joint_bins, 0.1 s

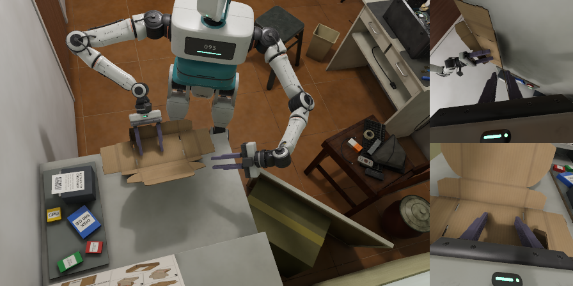R joints 78 68 -106 133 -162 48 -105, 486 -195 860, 72 26 -64, 34 -94 0, 76. L joints 69 35 -60 65 -55 75 -31, 571 73 982, -4 -88 -47, 77 27 -58, 25. Torso joints 325. Base. Camera 1146 -33 2144, -49 7 -87, -7 99 12

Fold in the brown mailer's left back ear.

128 128 128 128 128 128 128 152 134 132 120 146 109 126 124 9 128 128 128 128
